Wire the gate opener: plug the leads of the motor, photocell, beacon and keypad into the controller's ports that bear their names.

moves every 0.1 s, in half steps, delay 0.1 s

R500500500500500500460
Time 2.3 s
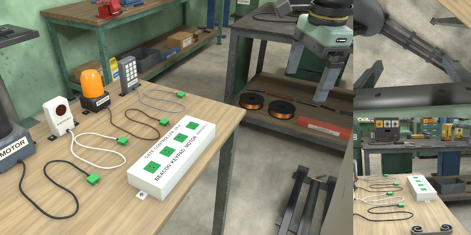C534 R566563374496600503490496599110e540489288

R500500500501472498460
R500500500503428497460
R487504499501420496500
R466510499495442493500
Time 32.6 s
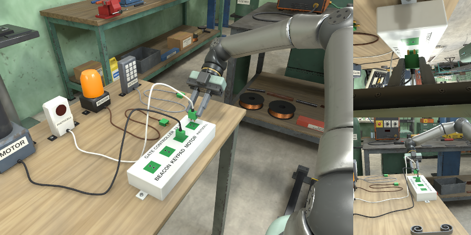C534 R511609416458561433585499447025e589541390

hold
hold
R498506499
R497510497497500500500
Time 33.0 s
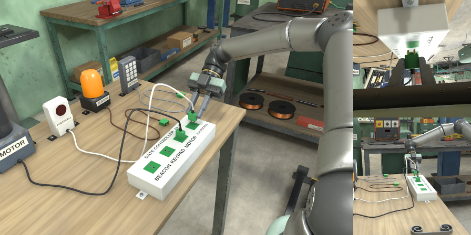C534 R511610416458560432585500447025e589542390

R498514499
R500514500
R500514500
R500516500
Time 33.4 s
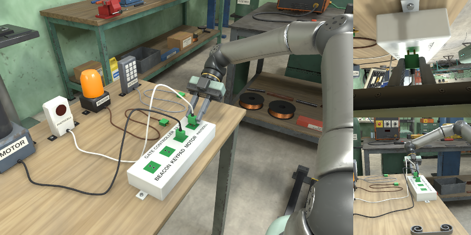C534 R511613415458559431585499447025e589544391

R500518500
R500522500
R500526500
R500530500
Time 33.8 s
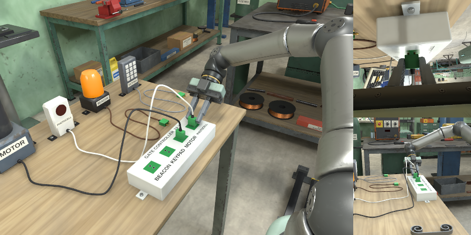C534 R511614416457558431585500447025e589546392

R500532500
R500522500
R500514500
R500506500
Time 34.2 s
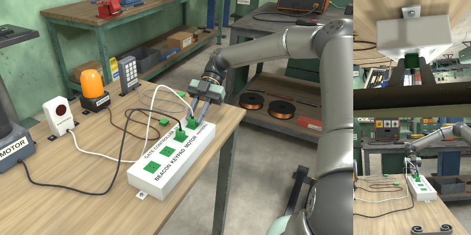C534 R511615416457558430585500447025e589547392

R500502500
R500498500
hold
hold
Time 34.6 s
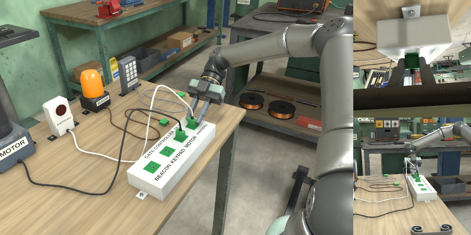C534 R511615415458559431585499447025e589546392

R500498500500500500518
hold
hold
hold
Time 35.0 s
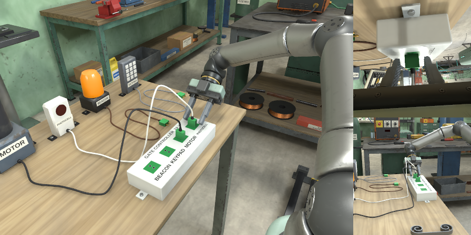C534 R511615415458559431585499447043e589545392

R503496503501502498500
R505490507501504496500
R508484512502508489500
R511480521506516478500
R511474523507520471500
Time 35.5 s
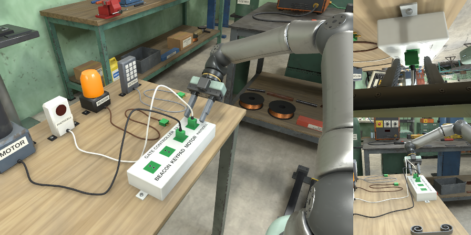C534 R512613417458562433583496444043e588543391

R511474523505520470500
R507474525505522470500
R504474525508522470500
R499474526508520470500
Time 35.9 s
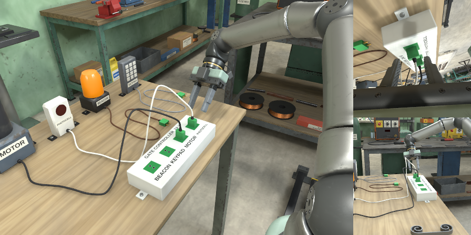C534 R514607422464573443571482432043e584532387

R493474526507520471500
R489478525505522470500
R480482523506522468500
R472486520508520470500
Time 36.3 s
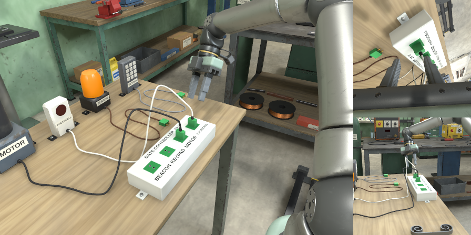C534 R513602428473583452553471420043e575525384

R467490516508520470500
R465494512508522470500
R464498508507522471500
R464500508505522470500
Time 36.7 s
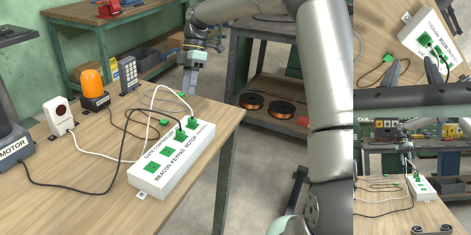C534 R506599432486591460531466411043e563522383

R464502508505520470500
R464506508508520470500
R465508507508522470500
R466514505508522470500
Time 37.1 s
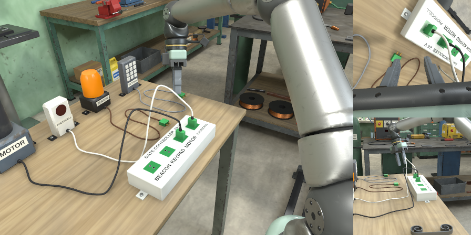C534 R498600433502594465508465407043e549523383

R469520505505520470500
R472524505505520470500
R475530504508520470500
R480532504508522470500
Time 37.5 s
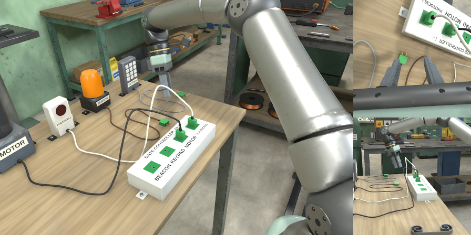C534 R491604435518593468485470406043e536529384

R486534504507522471500
R490536502505520470500
R494536500506520468500
R497536500508522470500
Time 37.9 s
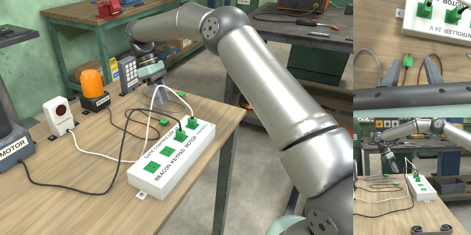C534 R488611435534589468464481409043e524540385

R500532500507522471500
R500524500505518473500
R500518500504514480500
R500512500502508489500
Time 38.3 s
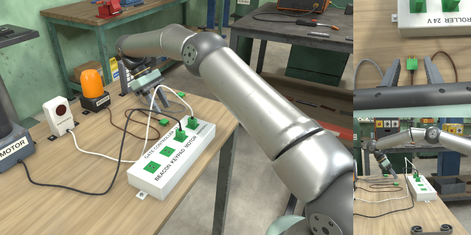C534 R487618435548581466448495415043e514552386

R500506500501504496500
hold
hold
hold
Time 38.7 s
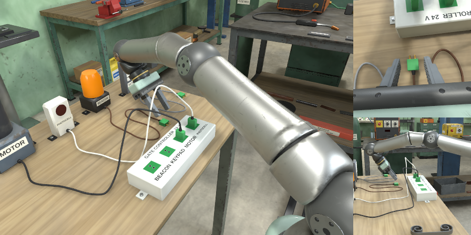C534 R487619435551579465444499417043e512556386

R500524500500500500489
R500544500
R500548500
R500536500
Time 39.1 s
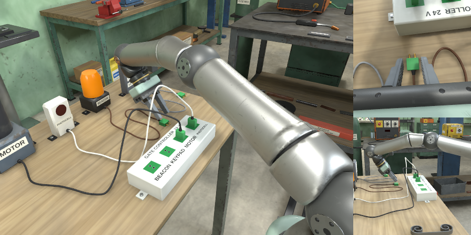C534 R487624435551579465444499417032e512558386

R500520500
R499508502
hold
hold
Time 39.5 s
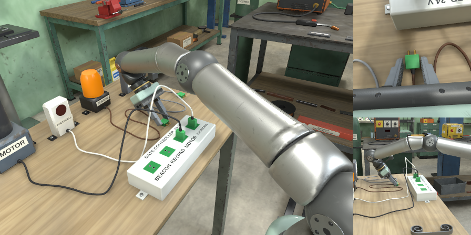C534 R487629435551579465444499417032e512561387

R500500500500500500468
hold
hold
hold
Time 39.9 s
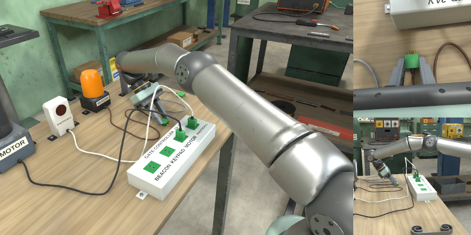C534 R487629436551579465444499417025e512561387

R500496500
R500480500504504501500
R500458500509508502500
R500434500519512503500e526424491
